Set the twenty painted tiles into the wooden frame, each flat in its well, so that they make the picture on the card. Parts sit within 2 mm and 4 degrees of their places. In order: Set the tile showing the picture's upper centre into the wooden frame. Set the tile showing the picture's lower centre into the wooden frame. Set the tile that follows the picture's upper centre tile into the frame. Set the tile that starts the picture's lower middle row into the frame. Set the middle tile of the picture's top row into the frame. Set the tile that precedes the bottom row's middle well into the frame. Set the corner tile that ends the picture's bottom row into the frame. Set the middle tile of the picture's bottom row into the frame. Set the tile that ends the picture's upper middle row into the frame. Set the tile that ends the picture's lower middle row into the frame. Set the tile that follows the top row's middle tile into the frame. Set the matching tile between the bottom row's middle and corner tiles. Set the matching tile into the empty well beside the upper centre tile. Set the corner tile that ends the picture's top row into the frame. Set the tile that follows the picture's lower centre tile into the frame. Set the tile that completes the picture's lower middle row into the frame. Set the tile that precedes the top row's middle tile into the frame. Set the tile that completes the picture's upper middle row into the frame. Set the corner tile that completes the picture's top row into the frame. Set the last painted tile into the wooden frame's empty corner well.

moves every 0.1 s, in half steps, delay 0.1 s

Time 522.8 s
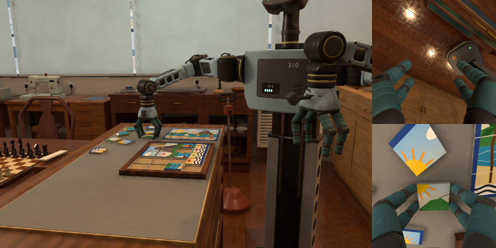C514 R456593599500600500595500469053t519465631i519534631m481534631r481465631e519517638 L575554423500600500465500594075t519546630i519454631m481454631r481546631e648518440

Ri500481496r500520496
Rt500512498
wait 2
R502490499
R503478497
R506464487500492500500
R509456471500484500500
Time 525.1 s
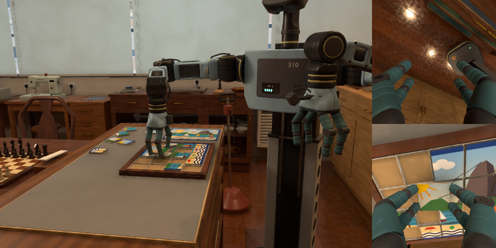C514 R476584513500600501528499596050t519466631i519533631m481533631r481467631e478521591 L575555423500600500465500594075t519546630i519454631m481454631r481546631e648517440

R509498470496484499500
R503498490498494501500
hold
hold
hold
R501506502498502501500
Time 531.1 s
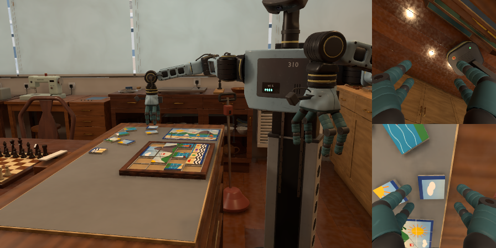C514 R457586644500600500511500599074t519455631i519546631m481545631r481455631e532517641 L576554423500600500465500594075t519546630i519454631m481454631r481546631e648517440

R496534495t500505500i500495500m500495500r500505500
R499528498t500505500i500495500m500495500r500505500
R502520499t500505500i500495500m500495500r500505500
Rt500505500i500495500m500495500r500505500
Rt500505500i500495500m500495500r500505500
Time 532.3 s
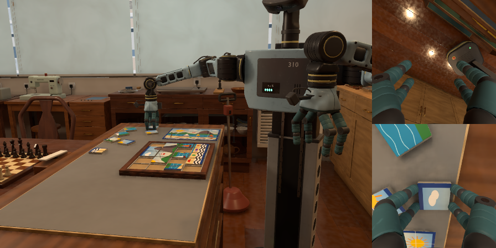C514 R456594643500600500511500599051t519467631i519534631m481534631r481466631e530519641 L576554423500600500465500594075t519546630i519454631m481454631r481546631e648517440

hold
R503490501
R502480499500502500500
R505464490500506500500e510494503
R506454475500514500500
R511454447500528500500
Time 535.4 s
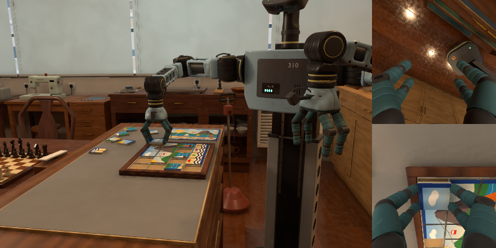C514 R470587555501600500599499483050t519467631i519534631m481533631r481467631e499518625 L576554423500600500465500594075t519546630i519454631m481454631r481546631e648518440

R503508501
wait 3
Rt500510498i500485497m500485497r500516497
Rt500503499i500495499m500495499r500505499
Rt500499500i500501500m500501500r500499500
Rt500497500i500503500m500503500r500497500
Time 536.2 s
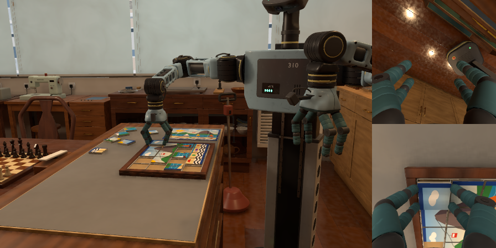C514 R470588555501600500599499484052t519467630i519535631m481534631r481466631e498518624 L576554423500600500465500594075t519546630i519454631m481454631r481546631e648518440

Rt500497500r500497500
hold
Rr500499500
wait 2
R502494499t500490501i500509500m500510500r500491500
R501488502499498503500
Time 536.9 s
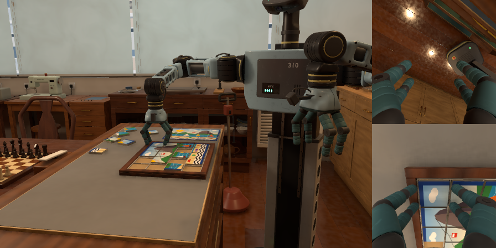C514 R470588555501600500599499484058t519463630i519537631m481537631r481463631e498518624 L576554423500600500465500594075t519546630i519454631m481454631r481546631e648518440

R496482512m500508500r500492500
R489478529501494502500
R474478560500490500500
R459482588500484500500e547502537
R446488618500480500500
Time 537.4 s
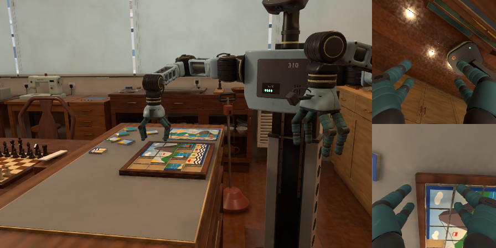C514 R467584561500600500599500488076t519454631i519546631m481546631r481454631e502517627 L576554423500600500465500594075t519546630i519454631m481454631r481546631e648518440

R437494636500476500500
R432498646501474502500
R429498649501474502500e539500522
R429498649503474501500e524506513
R429500649503474501500
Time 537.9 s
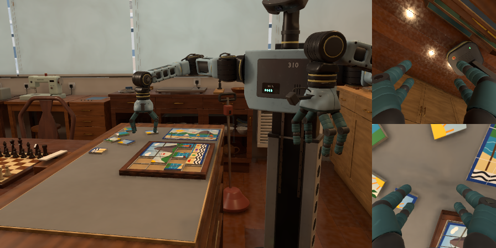C514 R452583590500600499600500506076t519454631i519546631m481546631r481454631e513516635 L576554423500600500465500594075t519546630i519454631m481454631r481546631e648518440

R431502649503474501500
R429502649501474502500e485506493
R432502646501474504500e472508486
R435504637503476503500e459510478
R446506614503480503500e457508473
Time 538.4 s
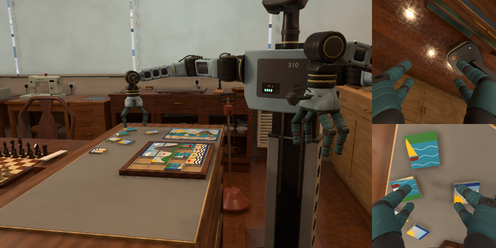C514 R436584622501600498597500525076t519454631i519546631m481546631r481454631e512518634 L575554423500600500465500594075t519546630i519454631m481454631r481546631e648518440

R458508586503484503500e461510473
R474506553
R488502527
R498500511503498501500
hold
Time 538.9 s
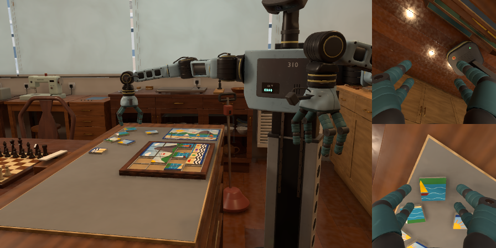C514 R429586637500600499594500534076t519454631i519546631m481546631r481454631e505520630 L575554423500600500465500594075t519546630i519454631m481454631r481546631e648517440

hold
hold
R499512498t500504500i500494500m500495500r500505500
R501524496
R501534496t500504500m500495500r500505500
R501534497502498499500t500504500i500495500m500495500r500505500
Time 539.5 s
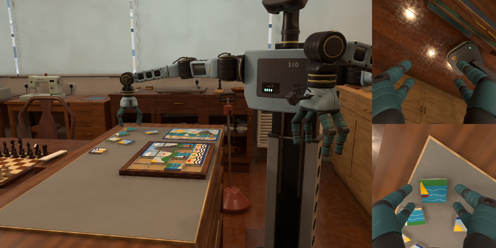C514 R429588637500600500594500535070t519457631i519542631m481543631r481457631e504520629 L576554423500600500465500594075t519546630i519454631m481454631r481546631e648517440

R502528499t500504500i500495500m500495500r500505500
R502518499t500504500i500495500m500495500r500505500
R502510499t500505500i500495500m500495500r500505500
Rt500505500i500495500m500495500r500505500
Rt500505500i500495500m500495500r500505500
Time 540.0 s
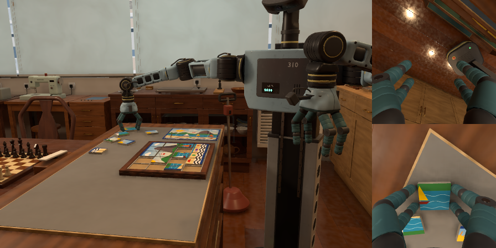C514 R428593636500600501594500535058t519462631i519536631m481536631r481463631e503521628 L575554423500600500465500594075t519546630i519454631m481454631r481546631e648517440

R504500501t500505500i500495500m500495500r500505500
Rt500500499i500499500m500499500r500501500
Rt500505499i500492499m500492499r500508499
Rt500510498i500484497m500484497r500517497
Rt500514498i500479495m500479495r500523495
R503500501
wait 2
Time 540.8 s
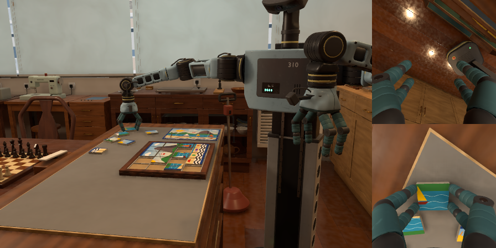C514 R428594636500600500594500535050t519465631i519532631m481532631r481465631e503521628 L576554423500600500465500594075t519546630i519454631m481454631r481546631e648517440

R503490501r500521496
R504478499
R509464489500498500500
R516454471500492500500
R530454439501484502500e534492524
R545462408500476500500
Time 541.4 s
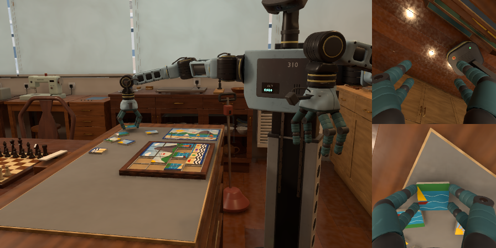C514 R429589634500600500593500537050t519465631i519532631m481532631r481466631e505519629 L575554423500600500465500594075t519546630i519454631m481454631r481546631e648517440

R558476380498468501500
R569488364497464499500
R579496354497460499500e526494514
R584498350497460499500e516500509
R589500353497460499500e504500501
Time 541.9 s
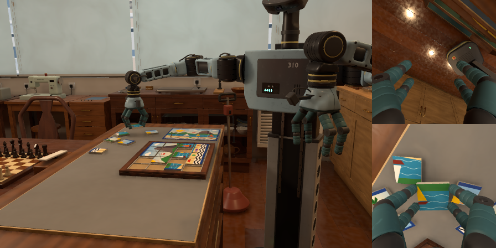C514 R441584610499600501582500557050t519465631i519532631m481532631r481466631e513517635 L576554423500600500465500594075t519546630i519454631m481454631r481546631e648518440

R591500354497460499500e495498498
R597500357497458499500e482502489
R599498358499458498500e472502486
R602500361499458498500e458502476
R605500362499458496500e443502465
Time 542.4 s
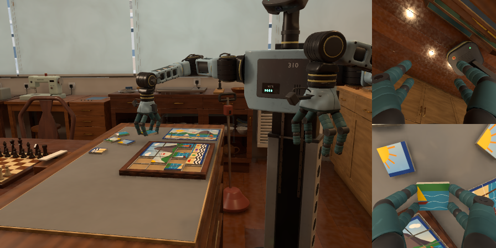C514 R460584579499600501561500579050t519465631i519532631m481532631r481466631e512517634 L575554423500600500465500594075t519546630i519454631m481454631r481546631e648517440

R608500365497458497500e434506455
R611500369497460497500
R611500375497460499500
R606500383497462499500
R591502403499468498500
